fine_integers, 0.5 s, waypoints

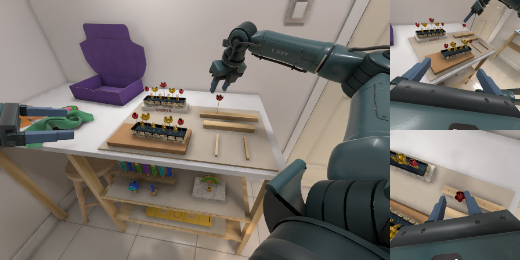R 525 -465 948, 46 -10 -88, -21 -98 0, 44. L 538 28 973, 7 -92 -38, -100 -7 0, 110. Base. Head -35 37. Camera 100 -50 1185, 65 -46 -60, -58 -82 0
52520,-46488,94786,29798,-3088,7514,4383,53822,2794,97262,15535,-14530,10417,11000,0,0,0,-6159,6444

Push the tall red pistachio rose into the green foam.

52629,-47582,90759,29747,-3082,7538,4383,53831,2797,97240,15537,-14531,10413,11000,-3,21,-1,-6152,6439
